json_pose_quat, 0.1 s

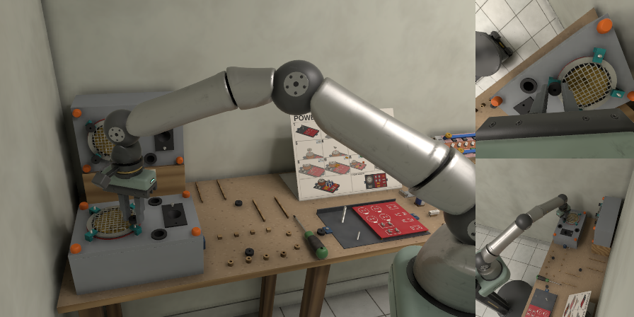R 721 21 168, 0 0 -100, 100 7 0, 24. Base. Camera 295 597 670, 26 -85 -45, -95 -31 4
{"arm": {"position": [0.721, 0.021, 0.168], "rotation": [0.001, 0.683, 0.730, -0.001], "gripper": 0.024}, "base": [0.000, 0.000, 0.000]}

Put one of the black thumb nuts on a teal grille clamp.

{"arm": {"position": [0.721, 0.020, 0.168], "rotation": [0.001, 0.684, 0.729, 0.000], "gripper": 0.000}}
